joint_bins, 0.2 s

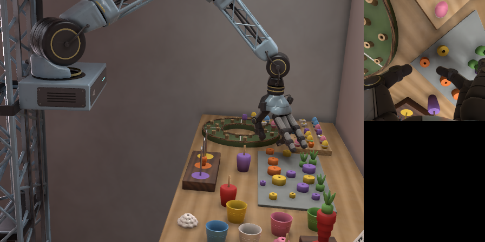R joints -33 58 -28 89 37 42 41, 775 187 61, 0 1 -100, 61 -79 -1, 56, tips 0 -41 165, 30 124 157, 0 39 167, -30 125 157. Torso joints 583. Base. Camera 415 -1494 636, 2 96 -29, 100 -1 3

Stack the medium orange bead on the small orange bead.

130 132 130 126 129 125 127 78 128 130 125 128 128 128 128 125 124 128 128 128 128 128 128 128
